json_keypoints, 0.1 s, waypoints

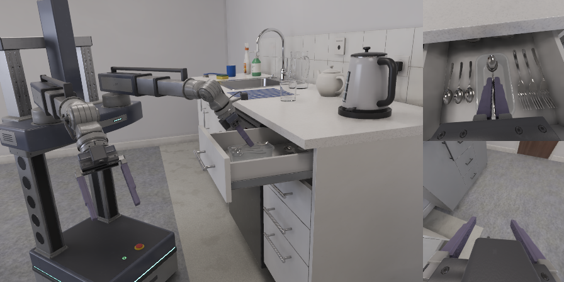R 756 -479 104, 64 -28 -72, -47 -88 -7, 80. L 783 117 78, 40 39 -83, 70 -71 0, 5. Camera 1278 -881 428, -53 80 -29, 84 54 -6
{"right": {"points": [679.5, -445.0, 190.3, 779.5, -434.6, 107.8, 732.5, -522.5, 100.4]}, "left": {"points": [735.0, 69.6, 177.5, 791.4, 108.1, 78.0, 773.9, 125.8, 78.0]}}

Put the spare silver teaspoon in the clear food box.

{"right": {"points": [678.0, -444.3, 143.6, 779.4, -434.5, 62.9, 732.6, -522.6, 55.3]}, "left": {"points": [733.4, 68.1, 131.0, 789.8, 109.7, 33.0, 775.5, 124.1, 33.0]}}
